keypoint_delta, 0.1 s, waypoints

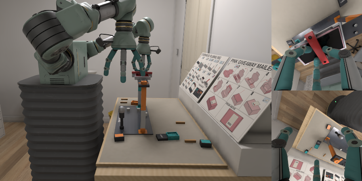R -40 120 685, 0 100 0, -2 0 100, 142, tips 0 -80 147, 70 40 147, -70 40 147. L 33 163 1055, -6 100 -3, 6 -2 -100, 35, tips 0 27 147, 21 -12 146, -21 -13 146. Base. Camera 455, 0 25 97, 100 -1 0

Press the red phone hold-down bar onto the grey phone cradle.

R500500499500502502500499502i501500500m500500500 L499487498502499494501500503t500499499i501499500m500500500 B500500500
